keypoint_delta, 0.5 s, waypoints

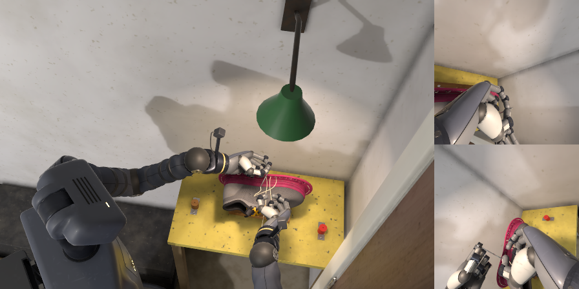R 160 1166 598, -35 17 92, 87 42 25, 5, tips 18 33 106, 18 62 108, 6 44 74, -10 40 66, -21 39 59. L 169 1131 652, 88 11 -47, -36 -50 -79, 0, tips 18 -38 106, 22 -50 108, 7 -45 63, -10 -43 56, -22 -41 51. Base. Camera 1487, 1 83 55, 100 -1 0

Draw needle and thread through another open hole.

R500506502499496500499496500t500500500i500500499m500500500r500500501l500500500 L500500500500500500500500500t501492495i499507496m500500500r500500500l500500500 B500500500
